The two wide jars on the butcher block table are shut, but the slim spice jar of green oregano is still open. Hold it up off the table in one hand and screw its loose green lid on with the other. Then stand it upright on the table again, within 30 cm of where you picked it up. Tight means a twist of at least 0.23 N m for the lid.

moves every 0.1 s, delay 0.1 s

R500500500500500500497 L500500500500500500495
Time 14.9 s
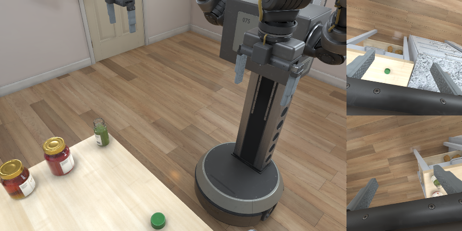C539 R455584477500600500568500427110e496524525 L549584376500600500568500426110e601524412

R499504498498495501500 L497503498499500501500
R498510493495486502494e491498521 L492509495498500502491e504502494
R497517489492476504500 L485516492497500504500e505506489
R496521484489468506497 L480521490496501505495e504510485
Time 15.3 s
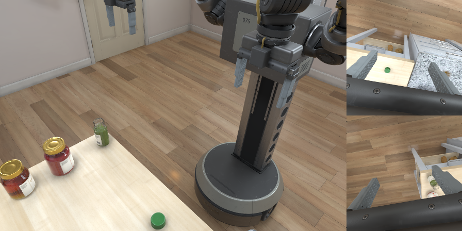C539 R454588474498600495579498438104e493524531 L546587374498600498568500426101e602525410

R496524481487463508500e470515536 L477524488495501506500
R496525479487462510497e465523533 L476526486495501506496
R496526479487462513500e467526529 L476526486495501506500
R495525480488462515497 L476526486495501507495
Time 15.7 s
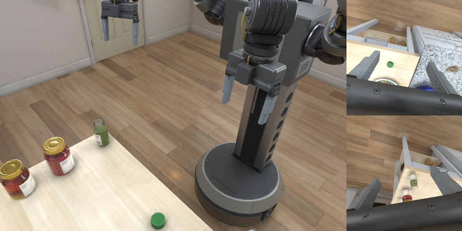C539 R453597467492597476598503483098e481531543 L537597369491599492567500426092e601531403

R496525480489463516500 L476525487495500507500
R496525480489464518497e477524518 L477524487495500507495
R496524481490465519500e478525517 L477525486495501506500e494521484
R495525482490466521500e481524515 L477525486495501506496e493524484
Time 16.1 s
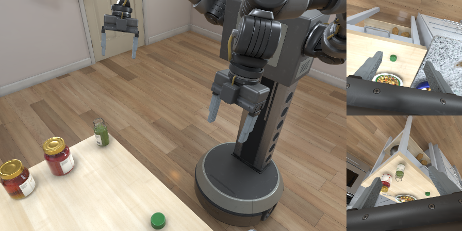C539 R451607459487590458592527529092e473540550 L528607364482597486566501425082e599538398

R495525481491467523500e486521511 L476526487494501506500e492525485
R496525481492467525494e487521508 L477525487494500506495e493526486
R496524481493468526500e484526507 L478525487495501506500e492526487
R496525482493470527500e483531506 L478525487495501506496
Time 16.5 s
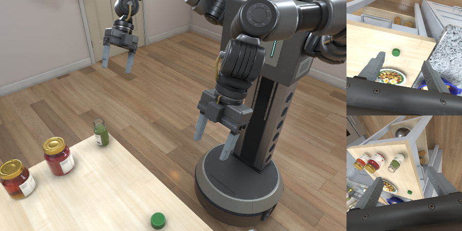C539 R449616452482579442558556558086e467548553 L519617359475595479566501425073e596548392

R495525482493472528500e483533505 L477525487495501506500
R495524482493472530495e484536505 L477526488494500506500
R495524482494473532500e485536503 L478526488495500507500
R496524482494475533500e488533500 L479526488495501507500
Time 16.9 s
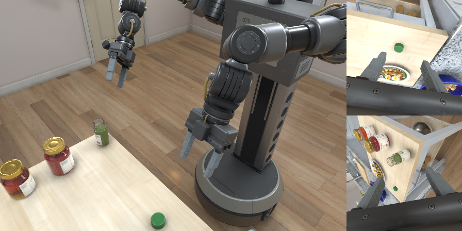C539 R447626445478565428508575565081e461561555 L510627354468591473565500424069e592556390

R496524481495477534500e490531497 L479526487495501506500
R496524481495479535500e489540498 L480527488494501506500
R495523482495480536500 L480528489494500506500
R494523483495482537497 L481528489494500506500
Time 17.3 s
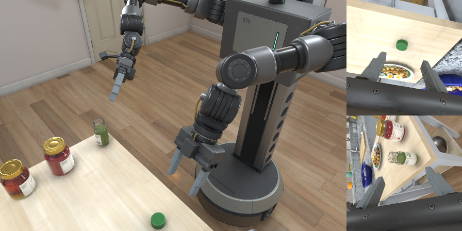C539 R446634437474549417456570555081e457575553 L503637349460586467564500424069e589565388

R495523482496483538497e494544493 L483526491495501505500
R496523481496485539500 L486522492496501505500
R495523481496487540500e497548487 L491514495
R495522482496489540500e501546484 L496506498e498506499
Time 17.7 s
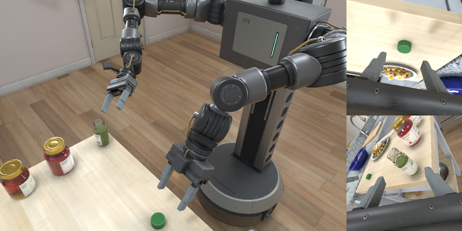C539 R444643430472531409417539539078e455591549 L497646346455581463564500423069e586573387

R496520484497491536500
R497517487497494531500
R498511490497496522500e504525488
Re502516494
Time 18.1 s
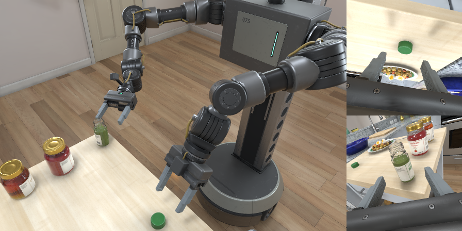C539 R442650425470515406405502530078e457604543 L497646346455581463564500423069e586573387

hold
R501498500500500500500
hold
hold
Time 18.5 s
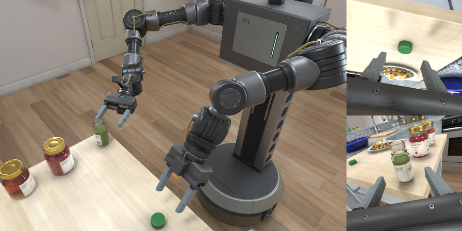C539 R442650425470514406405500530078e457605543 L497646346455581463564500423069e586573387

R497500487 L494511494499500501497
R494500474500500500491 L488522489
R492502464 L484531485499500500495
R490505464500500500484 L484531484500500500491
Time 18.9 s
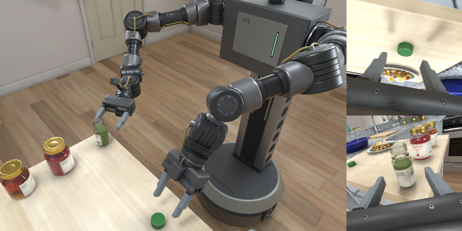C539 R440650417471514405405500530077e458606536 L493653342455581462564500423062e581580389

R492504472 L487524489
R494502483 L492514494
R498500493 L496505498
R500500498
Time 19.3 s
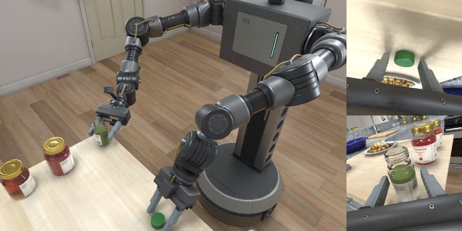C539 R438651408471514405404500529062e461609528 L489660339455581462564500423057e575588392

hold
R500500500500500500460 L500500500500500500460
R500500500500500500460 L500500500500500500460
R500499500500500500460 L500499500500500500460
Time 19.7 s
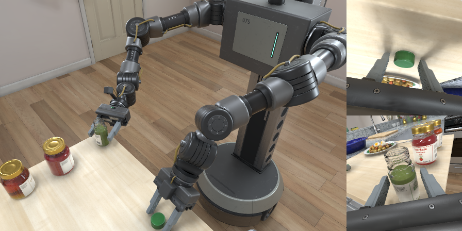C539 R438651408471514405404500529047e461609528 L489660339454581462564500423047e575588392

R500500500500500500460 L500499501500500500460
R500500500500500500490 L500500500500500500490
R500500500500500500490 L500500500500500500490
R500500500500500500490 L500500500500500500490
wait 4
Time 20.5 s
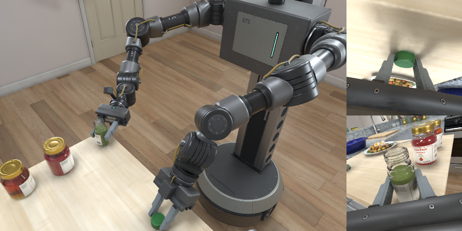C539 R438651408471514405404500530041e461609528 L489660339454581462564500423038e575588392

R500492500 L500487502
R501482500 L501473504500502500500
R504464500500497500500 L501456507500506500500
R510453501500494500500e494465511 L502448510500510500500
R523452502500492500500e494464512 L502444514500513500500
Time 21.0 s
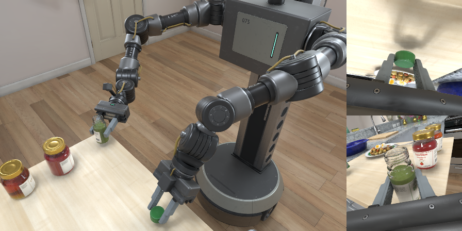C539 R439643408473514405404500528041e459601531 L489649341453581464560500420038e579578391

R537460503500490500500e495468512 L502444519500514500500
R550475503500489500500 L503450527500514500500
R555485503500488500500 L503453535500514500500e521461500
R559495504500488500500 L505462543501514500500e521465501
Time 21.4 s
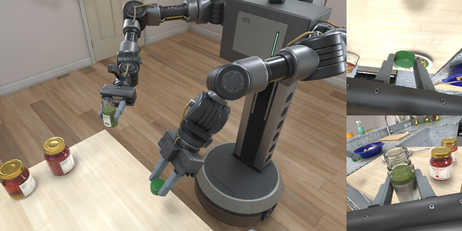C539 R453629409485514402401500515041e458592534 L490628349447580473545500411038e587563390

R559498504500489500500 L507467548501514500500e521469501
R560499504499489500500 L507472552501514500500
R560499504499489500500 L508474553500513500500
R560500504500488500500e502498492 L507476554500513499500
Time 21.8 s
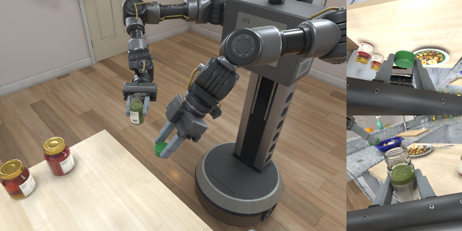C539 R476629411500514401400500500041e458592534 L492616368443580484527500404038e595553390

R558500505500489500500e503496489 L507478555500514499500
R550499504500491500500e503498489 L507481557501514500500
R540499503e503502490 L508484558501514500500
R523499501500498500500 L508490558501514500500
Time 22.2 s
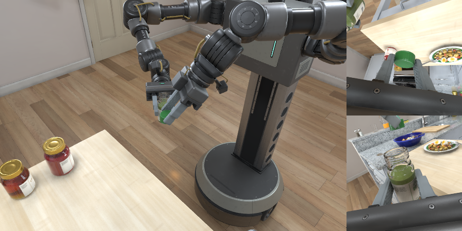C539 R497629412512514402401500488041e459591530 L495607389441580494510500401038e599545392

L508496558500514499500
L507502556500511500500
L506507550500508500500e497495505
L505512534501505500500e496499503
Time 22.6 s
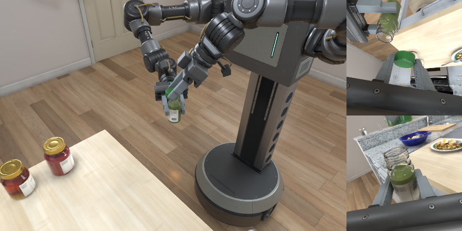C539 R501629413513514402401500487041e460592529 L498606410441580503494499400038e599543393

L503513517
hold
L500504500
L500500500
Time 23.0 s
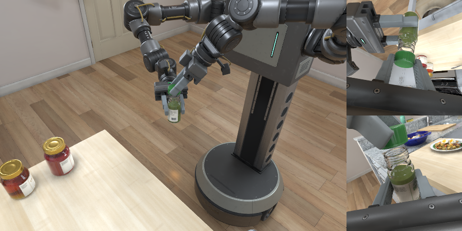C539 R501629413513514402401500487041e460592529 L499610417441581506491500400038e599544393

hold
hold
hold
hold
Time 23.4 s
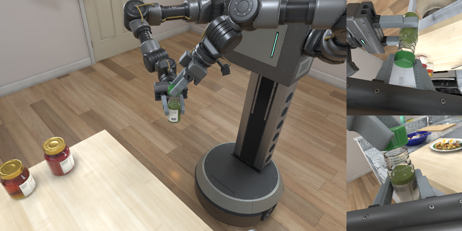C539 R501629413513514402401500487041e460592529 L499610417441581506491500400038e599544393

L500501500
L501502500
L501503500
L501503500
L500504500
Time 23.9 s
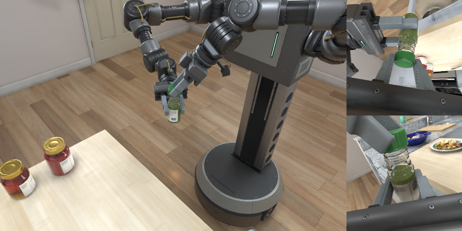C539 R501629413513514402401500487041e460592529 L499611417441580506491500400038e598544393

L500506500
L500506500
L500506500
L500506500
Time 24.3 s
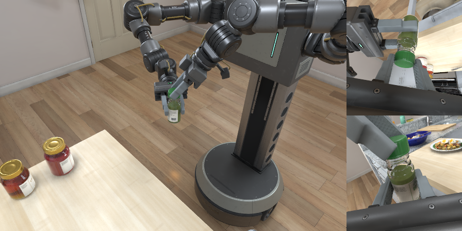C539 R501629413513514402401500487041e460592529 L499613417441580506491500400038e598546392

L501507500
L501506500
L500505500
L500504500
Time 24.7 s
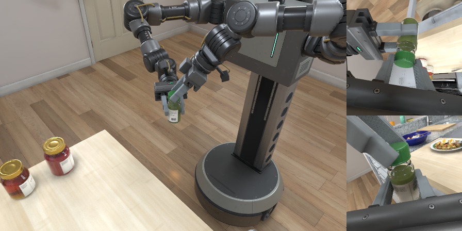C539 R501629413513514402401500487041e460592529 L499616417441580506491500400038e598547392

hold
hold
L500503500499500500515
hold
hold
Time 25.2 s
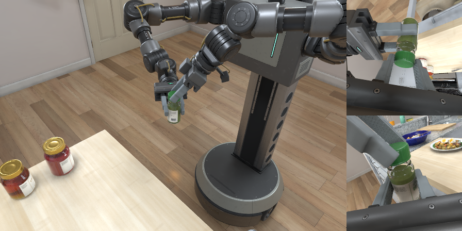C539 R501628413513514402401500487041e460592529 L499616417441580505491500400046e597547392

hold
R500501501 L501500500501498498500
L501500500503494492500
L501500501506488485500
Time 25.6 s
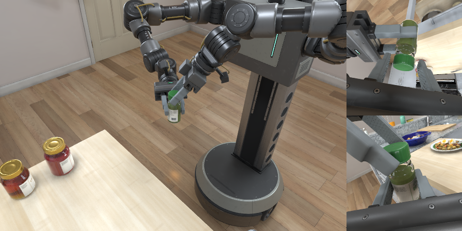C539 R501629413513514402401500487041e460592529 L499617417444583505494502400053e596547393

L500501501508481478500
L500502501508475472500
L501502500506472470500e448492555
L502502500504472470500
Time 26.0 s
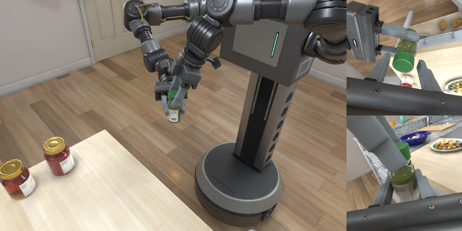C539 R501629413513514402401500487041e460592529 L500618417473596502525509403053e581544407

L503500500502475474500
L502499501500480480460
L501499501499489489460
L501500501499496496460
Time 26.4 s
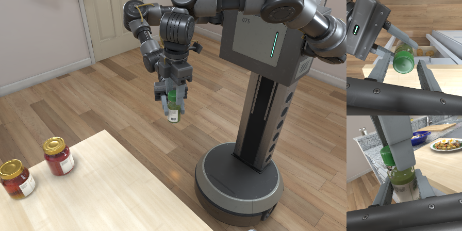C539 R501629413513514402401500487041e460592529 L500617417500600500551500414053e564546428

hold
L501500499500500500461
L500500499
hold
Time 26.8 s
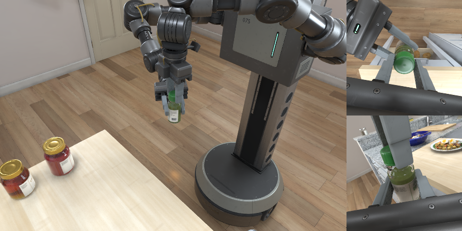C539 R501629413513514402401500487041e460592529 L500617417501600500552500414038e563547429

hold
hold
hold
hold
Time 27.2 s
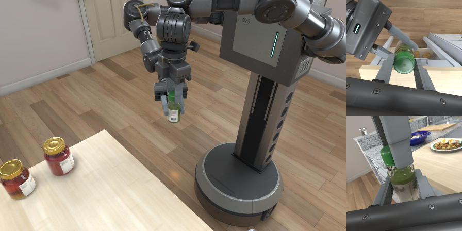C539 R501629413513514402401500487041e460592529 L500618417501600500551500414038e563547429

hold
L500500500500509500500
L500501500500522500500
L500501500500537500500
